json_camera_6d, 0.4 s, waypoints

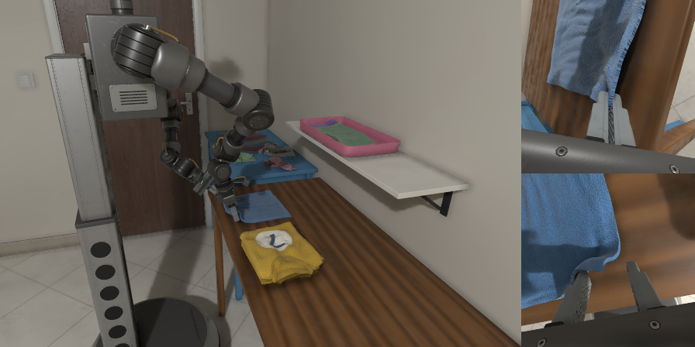R -101 162 1335, 24 84 48, 26 42 -87, 44. L -176 96 1528, 78 60 19, -62 77 12, 3. Base. Camera 699, 1 -93 -38
{"right": {"position": [-0.101, 0.162, 1.335], "rotation": [0.935, -0.335, 0.116, 0.258, 0.419, -0.871], "gripper": 0.044}, "left": {"position": [-0.176, 0.096, 1.528], "rotation": [0.073, 0.214, -0.974, -0.622, 0.773, 0.123], "gripper": 0.003}, "base": [0.000, 0.000, 0.000]}

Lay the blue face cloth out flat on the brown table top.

{"right": {"position": [-0.113, 0.162, 1.331], "rotation": [0.935, -0.335, 0.117, 0.259, 0.420, -0.870], "gripper": 0.045}, "left": {"position": [-0.175, 0.096, 1.528], "rotation": [0.073, 0.214, -0.974, -0.620, 0.774, 0.124], "gripper": 0.003}, "base": [0.000, 0.000, 0.000]}
